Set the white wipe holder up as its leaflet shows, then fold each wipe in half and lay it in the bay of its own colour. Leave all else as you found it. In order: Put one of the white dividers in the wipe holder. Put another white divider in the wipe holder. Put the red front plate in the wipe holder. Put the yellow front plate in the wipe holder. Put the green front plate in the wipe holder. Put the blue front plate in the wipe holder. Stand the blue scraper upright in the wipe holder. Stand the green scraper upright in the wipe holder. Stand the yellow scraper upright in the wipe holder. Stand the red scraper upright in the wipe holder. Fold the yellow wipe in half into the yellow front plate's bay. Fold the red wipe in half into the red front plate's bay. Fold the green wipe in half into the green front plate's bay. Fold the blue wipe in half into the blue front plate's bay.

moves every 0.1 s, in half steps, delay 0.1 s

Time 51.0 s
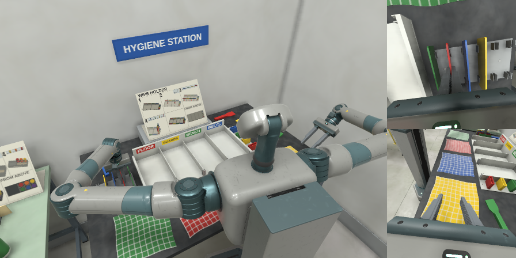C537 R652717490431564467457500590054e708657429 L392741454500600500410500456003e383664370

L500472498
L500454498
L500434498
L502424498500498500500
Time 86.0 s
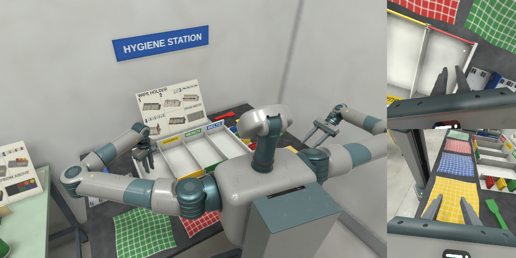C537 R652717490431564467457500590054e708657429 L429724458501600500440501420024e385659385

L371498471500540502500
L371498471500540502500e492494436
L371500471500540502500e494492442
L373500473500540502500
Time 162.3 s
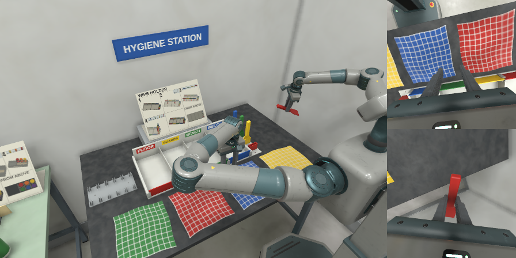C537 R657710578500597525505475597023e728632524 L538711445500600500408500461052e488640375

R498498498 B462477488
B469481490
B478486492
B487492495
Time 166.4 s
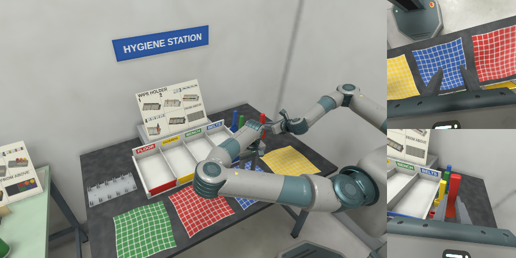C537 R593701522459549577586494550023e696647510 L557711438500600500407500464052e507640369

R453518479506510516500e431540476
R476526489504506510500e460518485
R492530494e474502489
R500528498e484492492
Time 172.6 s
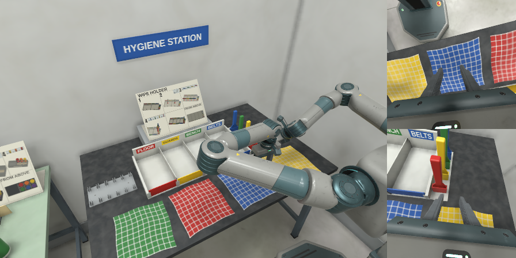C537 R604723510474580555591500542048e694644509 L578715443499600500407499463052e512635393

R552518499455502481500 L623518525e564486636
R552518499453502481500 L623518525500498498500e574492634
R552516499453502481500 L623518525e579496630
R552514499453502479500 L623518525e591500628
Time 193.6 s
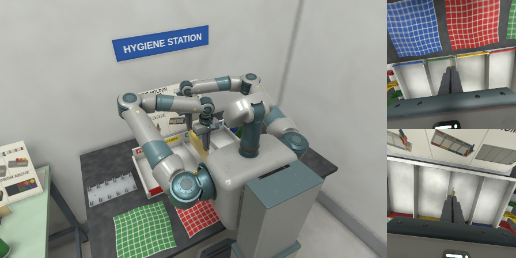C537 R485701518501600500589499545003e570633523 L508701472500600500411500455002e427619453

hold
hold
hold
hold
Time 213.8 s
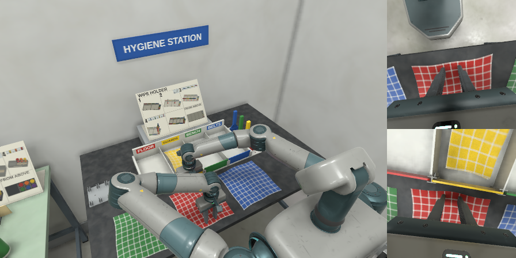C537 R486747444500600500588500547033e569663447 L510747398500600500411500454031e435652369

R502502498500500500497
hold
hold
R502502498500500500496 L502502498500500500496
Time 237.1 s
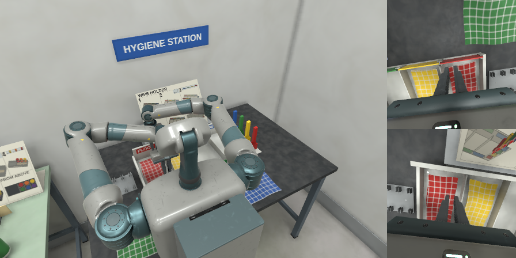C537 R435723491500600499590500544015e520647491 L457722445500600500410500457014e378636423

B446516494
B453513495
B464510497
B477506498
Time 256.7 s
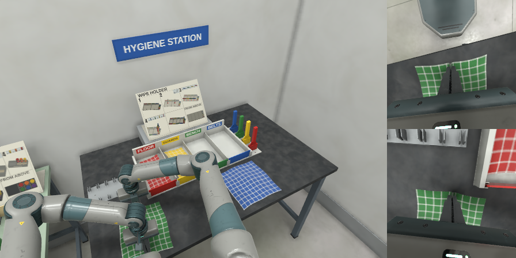C537 R421747412500600500593500536003e504662404 L440747363500600500406500465002e360653351

R502468498 L502470498
R500452498 L502454498
R500444498 L502446496
R500440498 L500440498
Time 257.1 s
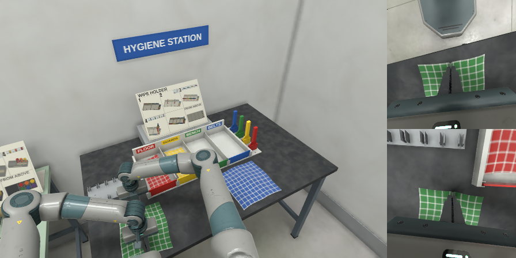C537 R422742412500600500593500536003e505660404 L440742363500600500406500465002e360651351

R500440498 L500440498
R500440498 L500440498
R500438498 L502438498
R500436498 L500438498
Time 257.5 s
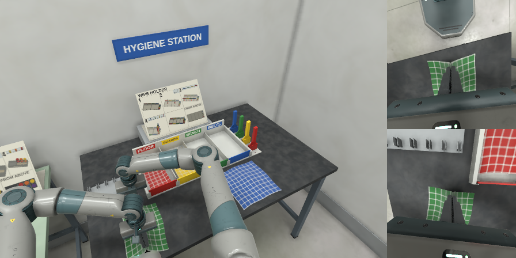C537 R421733412500600500593500536003e506654404 L440733364500600500406501465002e359645350

R500436498 L500436498e498458490
R500436498 L500436496e496454488
R500436496 L502436496
R500430498 L502432496
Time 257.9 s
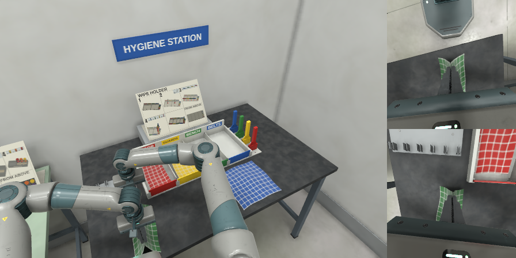C537 R421723412500600500593500536003e506649404 L440723364500600500406500465002e358638348

R500428498 L500428498
R502424498 L500424498
R500424498 L500424498
R500426498 L502428498
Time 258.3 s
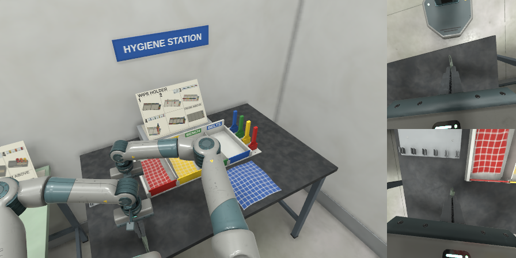C537 R421712412500600500593500536003e506643403 L440712363500600500406501465002e358630346

R500434498 L500436498
R500452498e496472494 L502452498
R500470498 L500470498
hold
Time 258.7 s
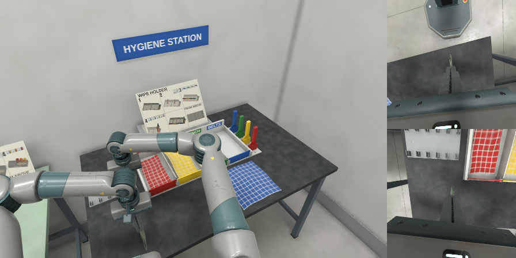C537 R421702412500600500593500536003e506637402 L440702363500600500406500465002e358624344

hold
R502496498
hold
hold
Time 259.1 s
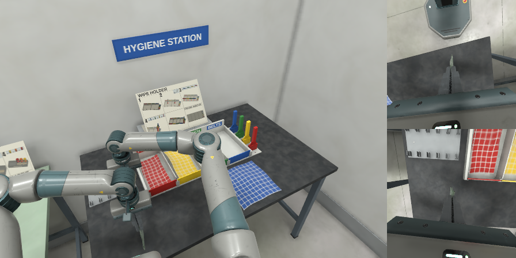C537 R421701412500600500593500536003e506636402 L440701364500600500406500465002e358624344

hold
R500498498
hold
B502497500
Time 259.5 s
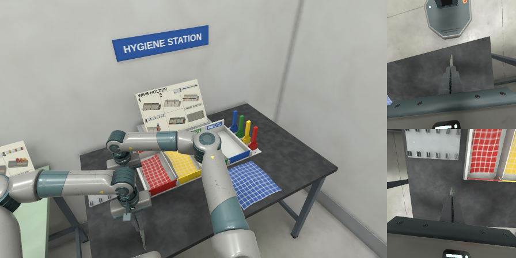C537 R421701412500600500593500536003e506636402 L440701363500600500406500465002e358623344

B504491501
B507485502
B511479502
B514474501
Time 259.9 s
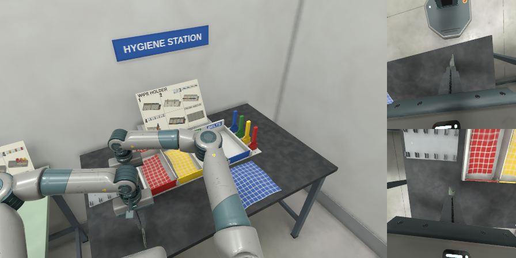C537 R425701416500600500593500536003e510636407 L443701368501600500407501465002e362624348

B516469502
B519464503
B522458504
B524454504
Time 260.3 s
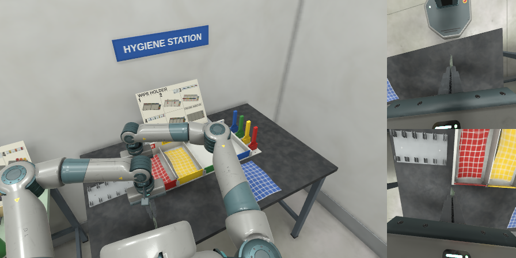C537 R433701426500600500593500537003e517636416 L452701378501600500407501464002e369624356

B526450504
B528446504
B529442505
B531440505
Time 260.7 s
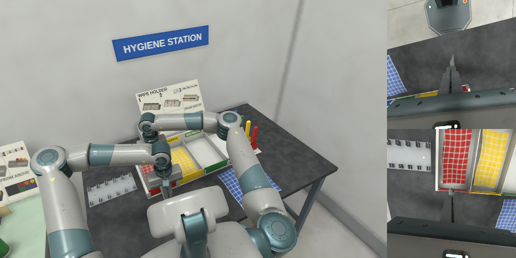C537 R448701444500600500592500538003e531636434 L467701396501600500407501463002e384624373

B532438505
L502498498 B533436505
B534434505
B535433505
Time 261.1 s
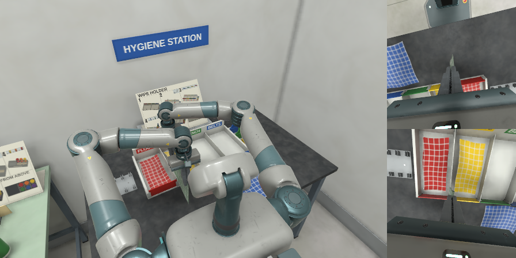C537 R465701466500600500592500540003e548636457 L485701419500600500408500461002e402624393

B535433505
B534434505
B534435505
B534436506
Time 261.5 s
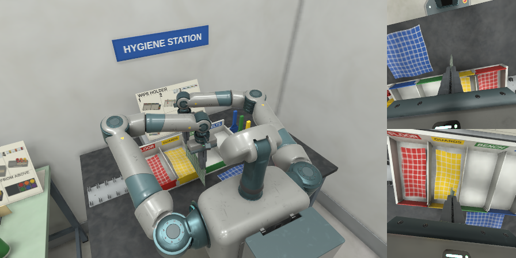C537 R484701490500600500591500541003e566636482 L505701443500600500408500460002e421623416

B533437505
B531440505
B529443505
B528446504
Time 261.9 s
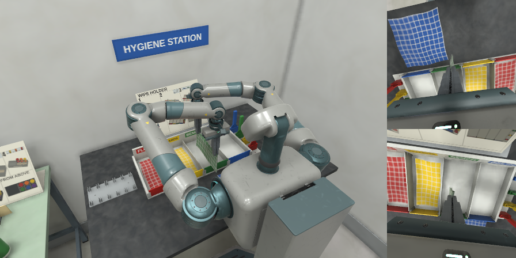C537 R500701512500600500591500542003e583636505 L522701465500600500409500459002e439623438

B526449504
B524454504
B521458503
B519463503
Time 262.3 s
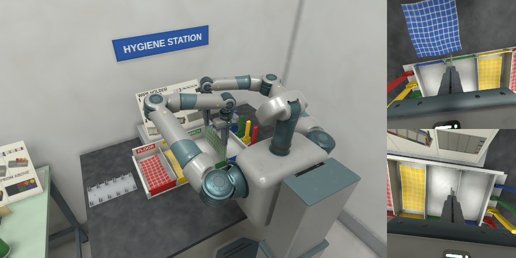C537 R513701530500600500590500543003e596636525 L535701483500600500409500458002e453623455

B517468503
B514474502
B511479501
B508485501
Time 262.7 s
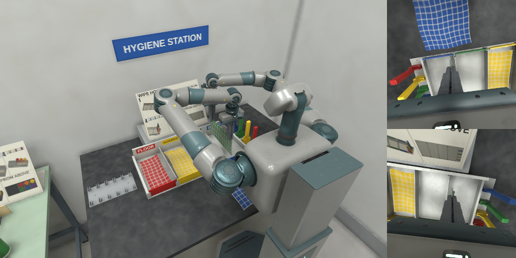C537 R521701541500600500590500544003e605636538 L543701495500600500410500457002e462623467

B504491501
hold
hold
hold
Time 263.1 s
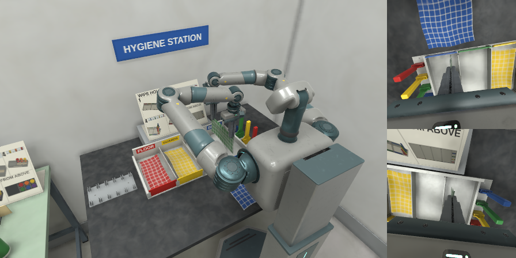C537 R523701544500600500590500544003e608636541 L545701497500600500410500457002e465623470

hold
hold
hold
hold
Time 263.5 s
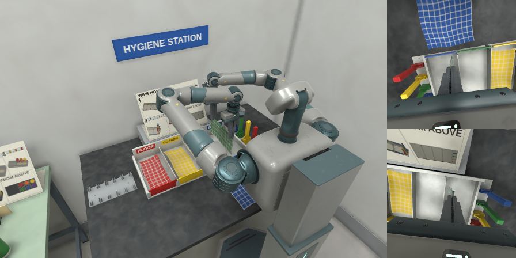C537 R522701544500600500590500544003e608636541 L545701497500600500410500457002e465623470

hold
hold
hold
hold
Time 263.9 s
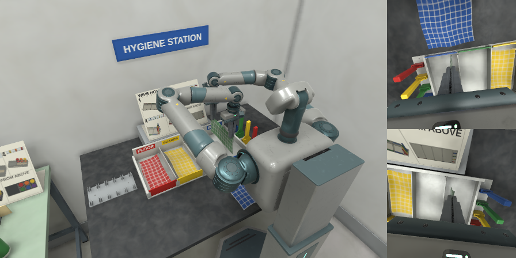C537 R523701543500600500590500544003e608636541 L545701497500600500410500457002e465623470

hold
hold
hold
hold
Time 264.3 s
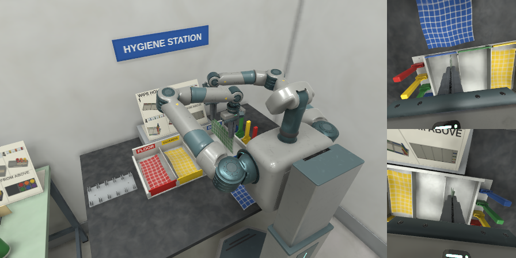C537 R523701543500600500590500544003e608636541 L545701497500600500410500457002e465623470

hold
hold
hold
hold
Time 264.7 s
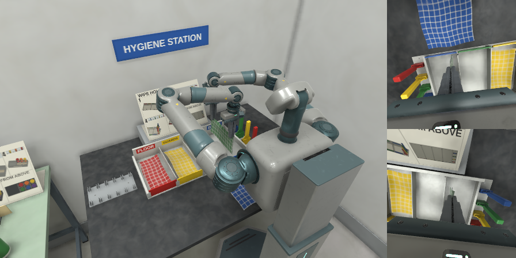C537 R523701543500600500590500544003e608636541 L545701497500600500410500457002e465623470

hold
hold
hold
hold
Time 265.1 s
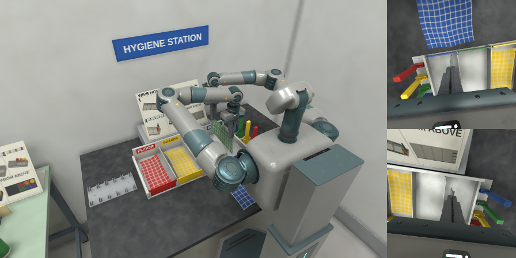C537 R523701543500600500590500544003e608636541 L545701497500600500410500457002e465623470

hold
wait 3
R500500498 L500502498
R498506500 L498506500
R494518504 L494518504
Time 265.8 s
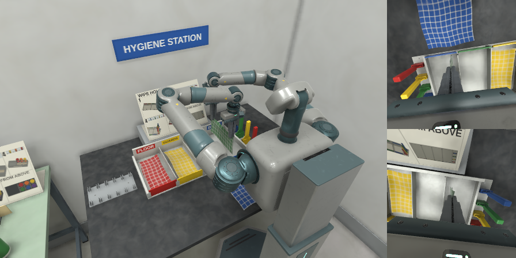C537 R522701543500600500590500544003e608636541 L545701497500600500410500457002e465624470

R488532508 L488532510
R482546512 L482546514500498500500
R478554515 L478554515
R474554509 L474554511
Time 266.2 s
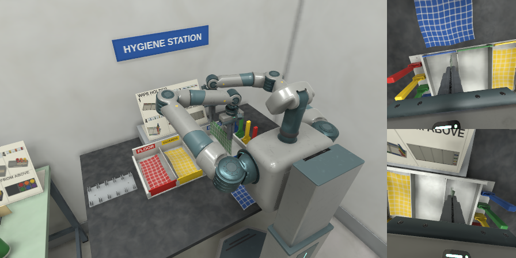C537 R520707545500600500590500544003e606638541 L543707499500600500410500456002e464627471

R470548501 L472548503
R466542491 L468540493
R464536485 L464536483
R461532481 L461532479
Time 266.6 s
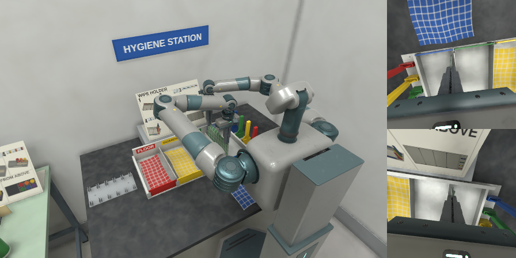C537 R516715546500600500590500544003e601643541 L538715499500600500410500456002e461633470

R459532479 L461532479e467518477
R459530479 L461532479
R461530479 L461532479
R463532479 L463532479
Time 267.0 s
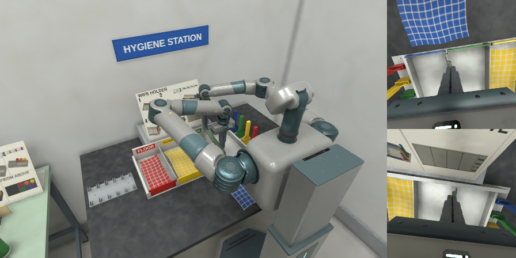C537 R509720543500600500590500544003e595647539 L532720496500600500410500456002e455636466

R465534479 L463532479
R465534481 L465534481
R465534481 L465536481500498502500
R465536481 L467536481
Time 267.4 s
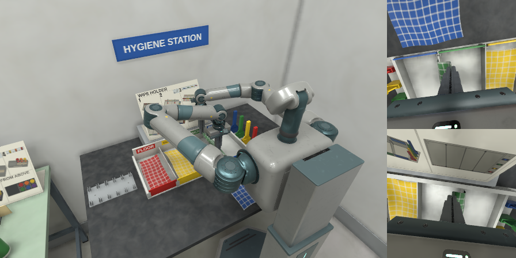C537 R503726540500600500590500544003e589650537 L526726493501600500410501456002e450640462

R467538481 L465536481
R468536483 L468536483
R468536483 L468536483
R468536483 L467536481
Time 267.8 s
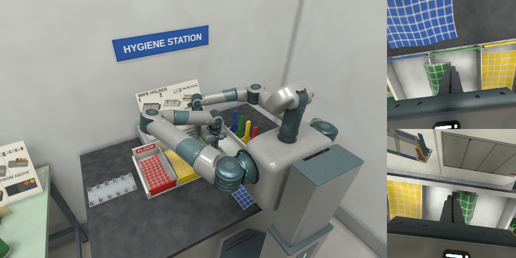C537 R498732537500600500590500544003e583654534 L520732491500600500411500455002e446644459

R467534481 L468534483
R470530483 L470532483
R472526483 L472528483
R474522485 L474522483e481512476
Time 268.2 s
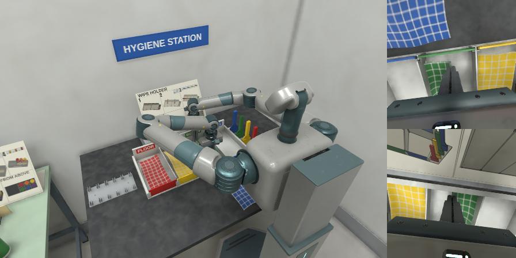C537 R492737534500600500590500544003e577658531 L515737488500600500411500455002e441648454

R476520485 L476520485
R476516487 L476518485
R476516485 L474518485
R476516487 L476516487
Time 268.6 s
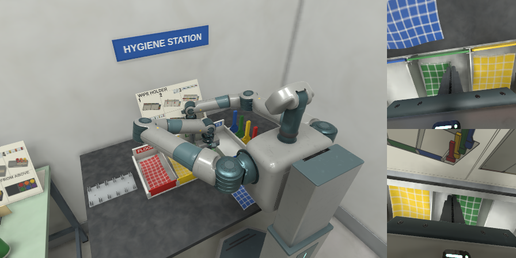C537 R488741532500600500590500544003e573660528 L510741486500600500411500455002e438650450

R480514489 L480514489
R486510490 L486510492
hold
R498502496
